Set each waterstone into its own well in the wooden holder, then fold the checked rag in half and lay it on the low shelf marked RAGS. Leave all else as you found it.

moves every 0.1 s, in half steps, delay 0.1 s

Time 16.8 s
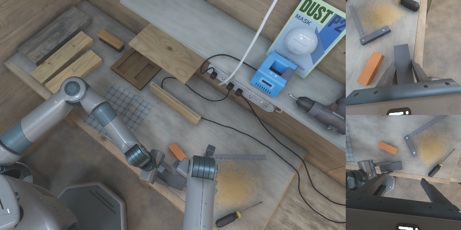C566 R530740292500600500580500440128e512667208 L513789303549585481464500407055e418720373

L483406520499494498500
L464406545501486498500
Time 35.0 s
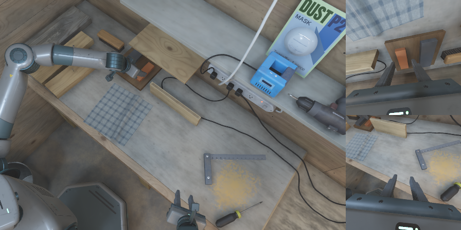C566 R525764283500579562594521472045e513722157 L472776435530587540425496566060e367707400

R469538520522474495500 L460486466499524517500
R461524543505478484500 L461494468500526519500
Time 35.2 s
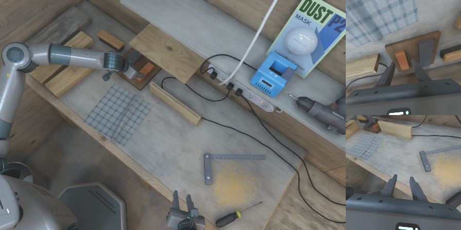C566 R523768284494572569595524482045e510721154 L469775432529588538430492571060e365705400

R454514562490480474500 L461500470500528519500
R454508569484482469500 L464502471498528520500
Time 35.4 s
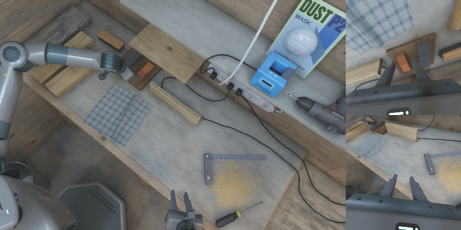C566 R519770288493572569598519489045e517726159 L466774429526590536437488576060e363704400

R458504567484482469500e609636638 L464500471497528518500
R461502562485482473500e596624657 L466498471496526516500
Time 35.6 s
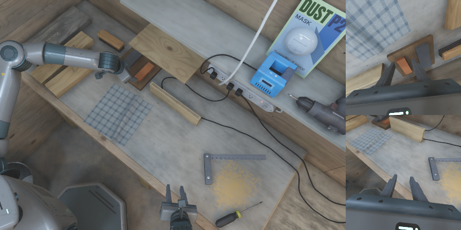C566 R515771294497576565599509495045e526738170 L463775426524591533444485582060e361704400

R461500562484482474500e585592673 L464500471498526515500
R457502565482482474500e571558683 L462500472498526515500
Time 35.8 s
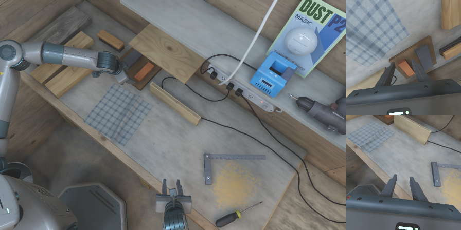C566 R512772300499579561600501500045e534747185 L460775424522593530452483586060e359703401

R450502576477478474500e562534707 L458500467497532518500
R446504584475474472500 L456500465495534518500
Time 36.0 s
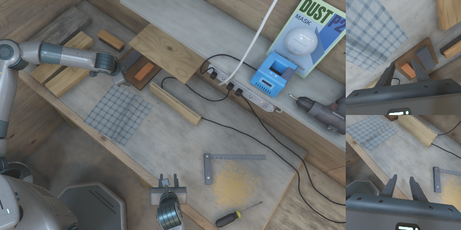C566 R509772306503582557600493506045e540751202 L457775421520594528460481590060e358703401

R440504592473468473500 L450500461494538521500
R434506600469464474500e509476725 L445502458492542521500e480496502
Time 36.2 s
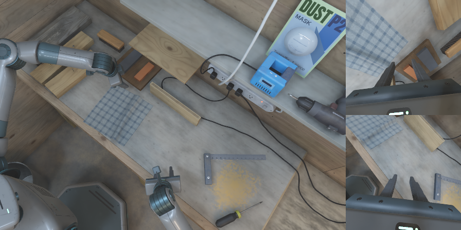C566 R504772314505586550598485515045e543752223 L453775418518595525472481594060e355702401

R427506608465460475500e494438711 L443502451492548521500
R425506615464456478500e475406698 L439500450490552522500e486504502
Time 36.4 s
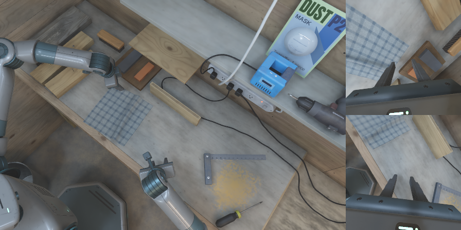C566 R498773323506591542594480528045e543748242 L449775414514597521486481597060e353702401

R421506618463454480500e458398682 L435502447489554520500e470504505
R422506620464452486500e442412673 L435500447487554519500
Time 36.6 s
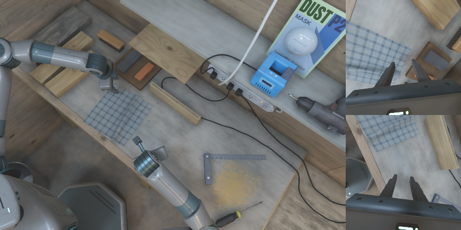C566 R492774334508594532587478543045e540738259 L443776410510598516504484599060e350702401

R421508623464450492500e429430664 L435502447486554517500
R421510623466448500500e417444653 L438506448484552517500
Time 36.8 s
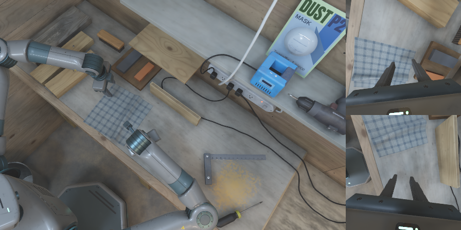C566 R485775345508597521579480558045e533731275 L437776405507599511521488597060e347702402

R424514620468450506500e410466643 L444512453486548515500
R434522606475456508500 L457524461488538510500
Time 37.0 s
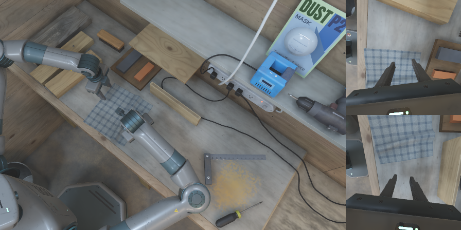C566 R478776356506599511568488572045e525726288 L432777401504600505537494593060e344703402

R448534583481464508500 L470534471492528507500
R467548550490478507500 L484542482
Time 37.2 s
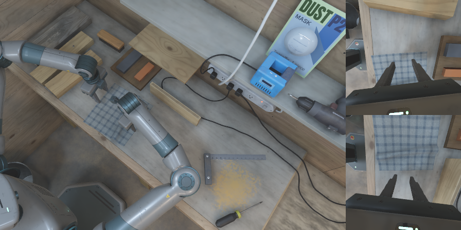C566 R472778365503600503558496581045e518727298 L428779397501600502548498588060e342706403

R484552522 L493538490497506503500
R495536506 L498522494
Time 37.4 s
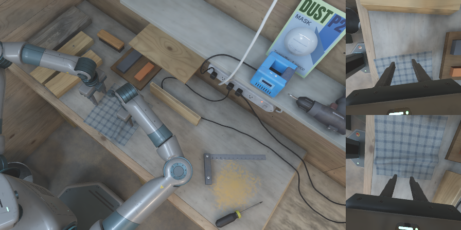C566 R469782370501600499553500585045e516730301 L427783396500600500552500586060e342708404

R499516498502498501500
hold
